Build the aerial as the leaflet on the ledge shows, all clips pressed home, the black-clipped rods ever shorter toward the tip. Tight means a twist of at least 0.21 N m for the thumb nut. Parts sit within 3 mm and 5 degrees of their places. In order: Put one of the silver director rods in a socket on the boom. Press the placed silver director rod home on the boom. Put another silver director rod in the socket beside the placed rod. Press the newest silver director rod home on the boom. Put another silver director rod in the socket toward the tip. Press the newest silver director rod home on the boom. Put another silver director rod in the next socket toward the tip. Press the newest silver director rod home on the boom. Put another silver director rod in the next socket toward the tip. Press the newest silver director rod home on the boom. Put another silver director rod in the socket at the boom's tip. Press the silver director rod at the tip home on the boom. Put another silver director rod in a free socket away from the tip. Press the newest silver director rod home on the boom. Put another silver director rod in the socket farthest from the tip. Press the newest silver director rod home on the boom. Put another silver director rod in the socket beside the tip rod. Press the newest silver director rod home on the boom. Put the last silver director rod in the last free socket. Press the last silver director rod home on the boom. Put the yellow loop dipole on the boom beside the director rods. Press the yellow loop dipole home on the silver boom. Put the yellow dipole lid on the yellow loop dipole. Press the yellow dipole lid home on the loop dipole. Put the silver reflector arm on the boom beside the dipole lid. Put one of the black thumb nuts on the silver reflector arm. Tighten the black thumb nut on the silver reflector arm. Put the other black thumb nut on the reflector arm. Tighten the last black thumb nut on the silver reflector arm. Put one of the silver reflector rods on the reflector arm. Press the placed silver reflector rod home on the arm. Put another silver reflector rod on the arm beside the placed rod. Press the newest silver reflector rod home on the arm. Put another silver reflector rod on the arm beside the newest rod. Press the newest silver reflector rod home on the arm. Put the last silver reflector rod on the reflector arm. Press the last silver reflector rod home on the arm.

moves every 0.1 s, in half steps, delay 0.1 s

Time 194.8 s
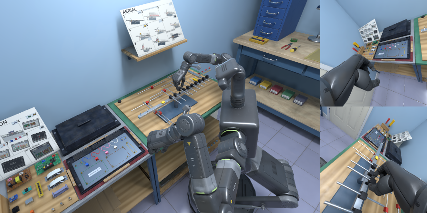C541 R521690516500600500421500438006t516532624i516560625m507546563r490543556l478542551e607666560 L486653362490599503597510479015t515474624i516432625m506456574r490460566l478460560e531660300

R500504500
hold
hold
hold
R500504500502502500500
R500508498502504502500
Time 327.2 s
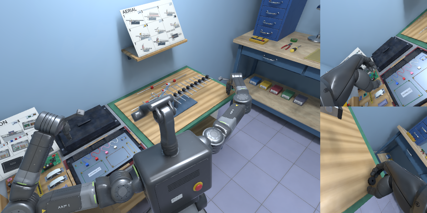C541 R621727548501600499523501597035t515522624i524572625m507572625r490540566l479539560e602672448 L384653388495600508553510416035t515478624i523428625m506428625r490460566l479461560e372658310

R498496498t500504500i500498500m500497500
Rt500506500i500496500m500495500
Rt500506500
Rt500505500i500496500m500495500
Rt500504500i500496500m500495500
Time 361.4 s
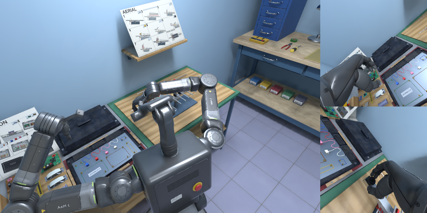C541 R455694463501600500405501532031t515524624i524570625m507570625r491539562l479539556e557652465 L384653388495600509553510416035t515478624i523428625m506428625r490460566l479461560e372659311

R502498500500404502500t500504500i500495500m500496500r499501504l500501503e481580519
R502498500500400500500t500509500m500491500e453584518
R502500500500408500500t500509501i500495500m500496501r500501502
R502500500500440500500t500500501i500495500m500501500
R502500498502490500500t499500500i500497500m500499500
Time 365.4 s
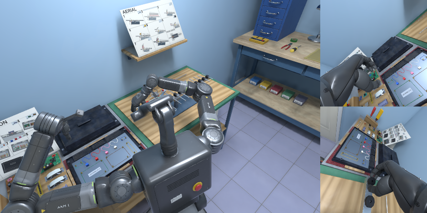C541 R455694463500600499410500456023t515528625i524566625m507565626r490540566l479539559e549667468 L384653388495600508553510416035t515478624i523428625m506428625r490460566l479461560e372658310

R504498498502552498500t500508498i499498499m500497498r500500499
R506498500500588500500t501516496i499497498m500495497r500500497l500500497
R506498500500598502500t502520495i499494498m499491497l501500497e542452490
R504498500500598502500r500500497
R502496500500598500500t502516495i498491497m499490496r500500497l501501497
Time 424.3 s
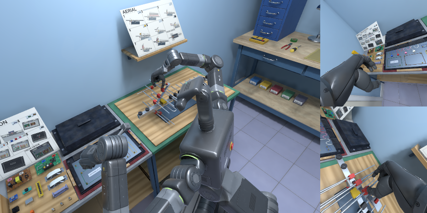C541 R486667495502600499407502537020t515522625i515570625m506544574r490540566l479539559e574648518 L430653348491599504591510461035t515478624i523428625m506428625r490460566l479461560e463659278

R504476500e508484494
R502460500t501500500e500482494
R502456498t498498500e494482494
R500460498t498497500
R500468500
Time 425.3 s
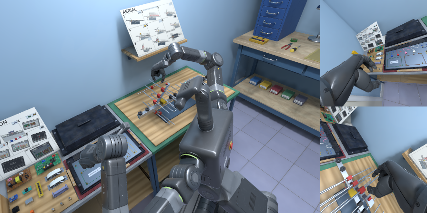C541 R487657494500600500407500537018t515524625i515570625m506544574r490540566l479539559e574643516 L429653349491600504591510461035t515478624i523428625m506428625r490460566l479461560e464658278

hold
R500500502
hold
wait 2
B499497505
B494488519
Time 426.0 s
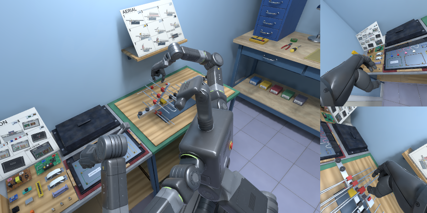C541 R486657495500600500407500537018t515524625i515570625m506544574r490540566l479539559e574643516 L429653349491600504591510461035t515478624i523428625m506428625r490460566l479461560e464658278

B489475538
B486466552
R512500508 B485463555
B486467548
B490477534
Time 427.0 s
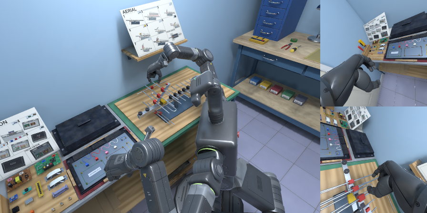C541 R480657492500600500402500518018t515524625i515570625m506544574r490540566l479539559e562642531 L453653338491600503597510480035t515478624i523428625m506428625r490460566l479461560e501659276

hold
hold
hold
hold
R502490506500504500500t500497500i500503500
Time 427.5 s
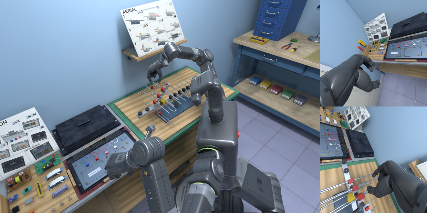C541 R481657493500600500402500518018t515524625i515570625m506544574r490540566l479539559e562643531 L454653339490600502597510480035t515478624i523428625m506428625r490460566l479461560e501658276

R505484516500510500500
R505492528500518500500
R505506536500524500500
R508520548500530500500
R510528556500534500500
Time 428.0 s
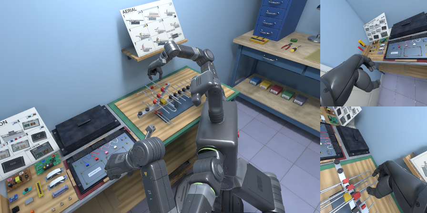C541 R482657499500600500405500532022t515521625i516573625m506544574r490540566l479539559e563643531 L454653339490600502597510480035t515478624i523428625m506428625r490460566l479461560e501658276

R510534562500536500500
R510536566500538500500
R511538568502538500500
R511540570502538500500e522520507
R509546570500538500500
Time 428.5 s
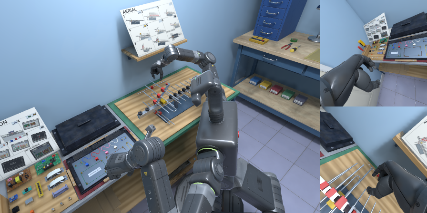C541 R484668518500600500423500564022t515521625i516573625m506544574r490540566l479539559e569650534 L454653339490600502597510480035t515478624i523428625m506428625r490460566l479461560e501658276

R509550570500538500500
R505562568502538500500
R503568568502538500500
R498570566500538500500
R496572564500538500500
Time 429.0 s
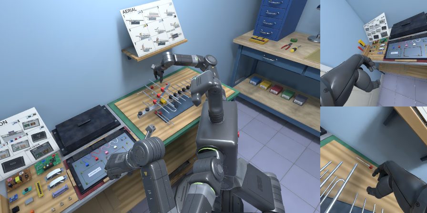C541 R485682534500600500447500585022t515521625i516573625m506544574r490540566l479539559e571656535 L454653339490600502597510480035t515478624i523428625m506428625r490460566l479461560e501658276

R492570562502538500500
R490566560502538500500e480504501
R486562561500538500500e472496499
R482554559500538502500
R480548557502538500500
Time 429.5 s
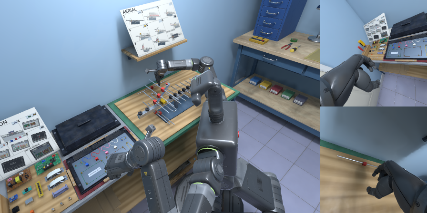C541 R482700551500600499480501598022t515521625i516573625m506544574r490540566l479539559e567658536 L454653339490600502597510480035t515478624i523428625m506428625r490460566l479461560e501658276

R478542557502538500500
R472534557502538500500
R470528555500538502500
R470522549500536502500
R470518547502534500500
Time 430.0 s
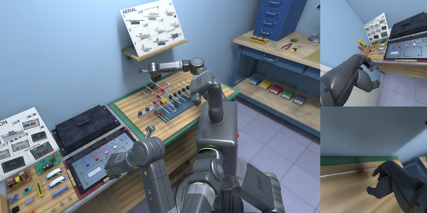C541 R475711566500600499515501599022t515521625i516573625m506544574r490540566l479539559e552658534 L454653339490600502597510480035t515478624i523428625m506428625r490460566l479461560e501658276

R474514541502530500500
R477512535500526500500
R481510529500520502500
R485510523502516502500
R491510516502512500500
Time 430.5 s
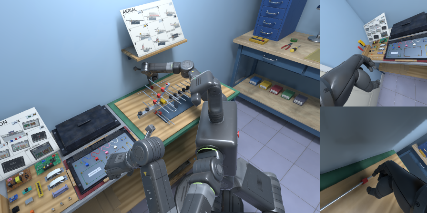C541 R468715576500600499538501593022t515521625i516573625m506544574r490540566l479539559e535660529 L454653339490600502597510480035t515478624i523428625m506428625r490460566l479461560e501658276

R494510508
R498506502500502500500
hold
hold
hold
hold
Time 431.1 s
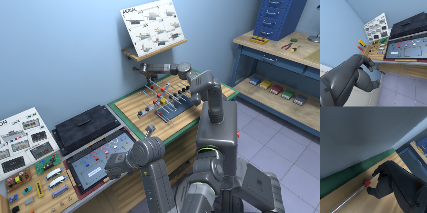C541 R467717577500600500542500591022t515521625i516573625m506544574r490540566l479539559e531662527 L454653339490600502597510480035t515478624i523428625m506428625r490460566l479461560e501658276

R502496500
R504494500
hold
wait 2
R502510500e498498498
R504520500
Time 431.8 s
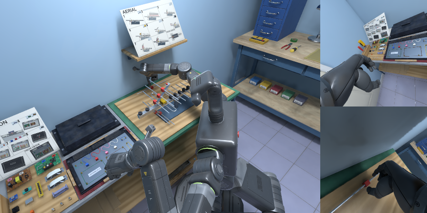C541 R467717577500600500542500591022t515521625i516573625m506544574r490540566l479539559e531662527 L454653339490600502597510480035t515478624i523428625m506428625r490460566l479461560e501658276

R502524500502500500500
R502526500
R502524500
R502518500t500505500i500497500
R502512500t500507500i500495500
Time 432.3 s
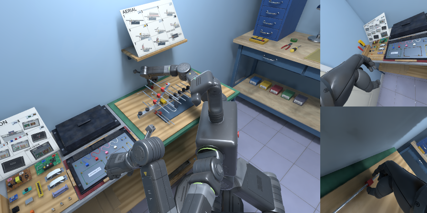C541 R467723578501600501542499591022t515521625i516573625m506544574r490540566l479539559e531664527 L454653339491600502597510480035t515478624i523428625m506428625r490460566l479461560e501658276

R502510498i499495500
Rt499506500i499495500
R502500500t500505500i500495500
R502498500t500500499i500497500
Rt501505498i501494498
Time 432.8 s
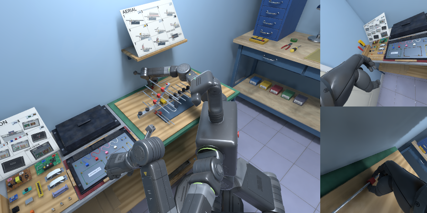C541 R467726578501600501542499591012t515528625i515568626m506544574r490540566l479539559e530665527 L454653339490600502597510480035t515478624i523428625m506428625r490460566l479461560e501658276

Rt501510497i501490497m500500497r500500497l500500498
Rt501514496i502487496l501500497
Rm500500497r500500497
R502492500m500500497r500500497l501501497
R504486498m500500497
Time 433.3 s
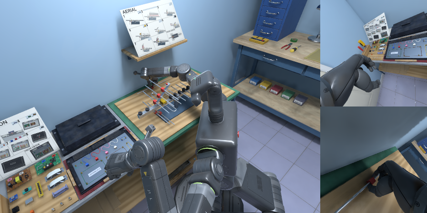C541 R467726578501600501542499591011t515529624i516566625m506544571r490540563l479539557e530665527 L454653339490600502597510480035t515478624i523428625m506428625r490460566l479461560e501658276

R508478496500498500500m500500497r500500497l500500498
R512470492500496500500m500500497r500501497l500500498
R522462487500494502500
R531456481500490502500m500500497r500501498l500501498
R545454472500484500500
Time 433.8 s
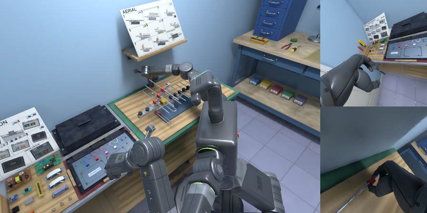C541 R469720576500600501539499592011t515529624i516566625m506544566r490541559l479540553e535662529 L454653339491600502597510480035t515478624i523428625m506428625r490460566l479461560e501658276

R555452464500480498500e583476523
R564448458500474500500m500501498r500501499l500501499
R570444451498470500500
R570438445498466500500
R566428443500462498500t502512497i501488497r500501499
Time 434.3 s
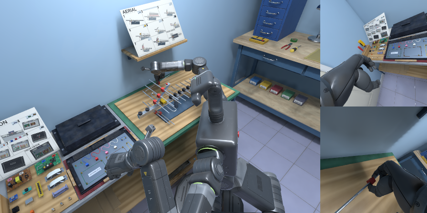C541 R484707566500600501520499598011t515529624i516566625m506545563r490542557l478541551e559658535 L454653339491600502597510480035t515478624i523428625m506428625r490460566l479461560e501658276

R552418444500460498500
R538410449500460498500
R520402451498460498500
R508398454498460500500
R500400454500460500500e502470494
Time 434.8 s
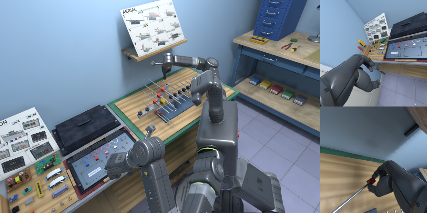C541 R496686553500600501485499599011t516529624i515566625m506545562r490543556l478542551e576661536 L454653339490600502597510480035t515478624i523428625m506428625r490460566l479461560e501658276

R496402452500460500500
R496408450500460500500
R498420450500460500500
R504430446500460500500
R510440444500462500500
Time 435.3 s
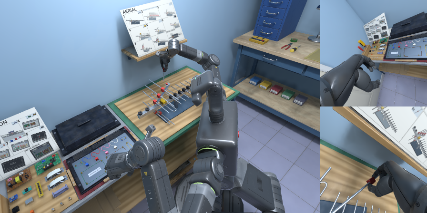C541 R496662540499600501450499587011t516529624i515566625m506545562r490543556l478542551e575653535 L454653339490600502597510480035t515478624i523428625m506428625r490460566l479461560e501658276

R514450437500462500500
R516460435498460500500
R517468431498460500500
R519474425500460500500
R515486417500462500500
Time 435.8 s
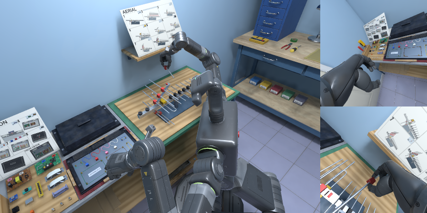C541 R500649522499600501420499561011t516529624i515566625m506545562r490543556l478542551e575650533 L454653339490600502597510480035t515478624i523428625m506428625r490460566l479461560e501658276

R509500412500464500500
R499516420498474500500
R491528432498482500500
R488534450498488498500t500512497
R491534468
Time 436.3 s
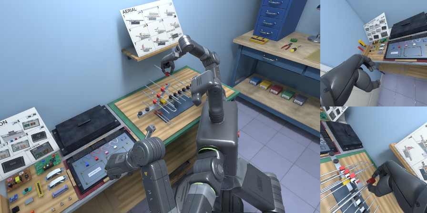C541 R501651503498600501408498540011t516529624i515566625m506545562r490543556l478542551e574649533 L454653339490600502597510480035t515478624i523428625m506428625r490460566l479461560e501658276

R493528482
R498520494
R500510498
R500504500
hold
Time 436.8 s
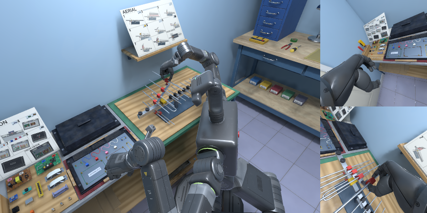C541 R499658498499600500407499538011t515529624i515566625m506545562r490543556l478542551e573650534 L454653339490600502597510480035t515478624i523428625m506428625r490460566l479461560e501658276

hold
hold
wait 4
R500506502500500504500
R500512502
R502512502
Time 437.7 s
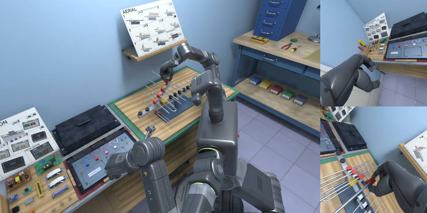C541 R499659498497600500407498538011t515529624i515566625m506545562r490543556l478542551e574651534 L454653339490600502597510480035t515478624i523428625m506428625r490460566l479461560e501658276

R502510500500500502500
R500508500
R500508500
R500508500
R500506500
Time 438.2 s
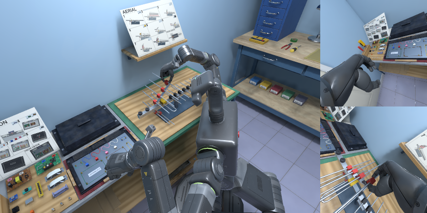C541 R499662498496600500407497538011t515529624i515566625m506545562r490543556l478542551e575653534 L454653339490600502597510480035t515478624i523428625m506428625r490460566l479461560e501658276

R500504500
R500502502
R500502502
hold
hold
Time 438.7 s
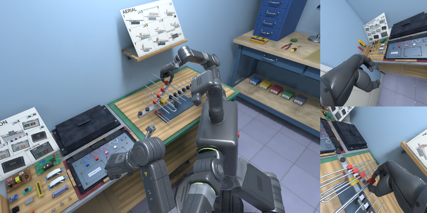C541 R499663498496600500407497538011t515529624i515566625m506545562r490543556l478542551e575654535 L454653339490600502597510480035t515478624i523428625m506428625r490460566l479461560e501658276

hold
Rt501506499i501494499
R500500500t500501500i500499500
Rt500499500i500501500
R500496500t500499500i500502500
R500488502t500498500i500502500
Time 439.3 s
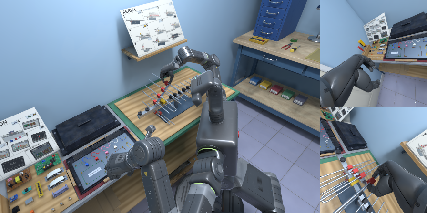C541 R499663498496600500407497538014t515527624i515568625m506545562r490543556l478542551e575654535 L454653339490600502597510480035t515478624i523428625m506428625r490460566l479461560e501658276

R500480502t500497500i500503500
R498478500t500495500i500504500m500499504r500500503l500499501
R494480500500500498500t500498500i500500499m500499506r500499504l501498505e494480494
R486488505i500499500m500500507r500497504l500499504
R478496509500500496500m500500506r500498505l500499503
